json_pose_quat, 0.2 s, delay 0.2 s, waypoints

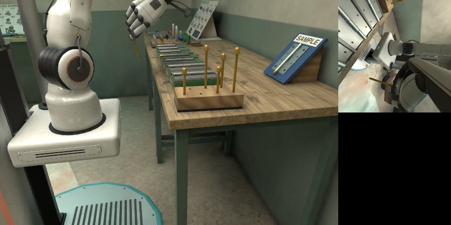R 254 343 969, -62 40 -67, -45 -89 -11, 0, tips 25 52 155, 26 79 156, 9 63 91, -15 60 81, -31 59 74. Base. Camera 244 -710 1118, 13 89 -43, 99 -16 -2
{"arm": {"position": [0.254, 0.343, 0.969], "rotation": [0.142, -0.895, 0.191, 0.377], "gripper": 0.000, "thumb": [0.025, 0.052, 0.155], "index": [0.026, 0.079, 0.156], "middle": [0.009, 0.063, 0.091], "ring": [-0.015, 0.060, 0.081], "little": [-0.031, 0.059, 0.074]}, "base": [0.000, 0.000, 0.000]}

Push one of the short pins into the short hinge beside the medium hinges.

{"arm": {"position": [0.298, 0.291, 0.998], "rotation": [0.216, -0.848, 0.323, 0.360], "thumb": [0.025, 0.055, 0.153], "index": [0.027, 0.075, 0.154], "ring": [-0.014, 0.060, 0.082], "little": [-0.030, 0.058, 0.074]}}
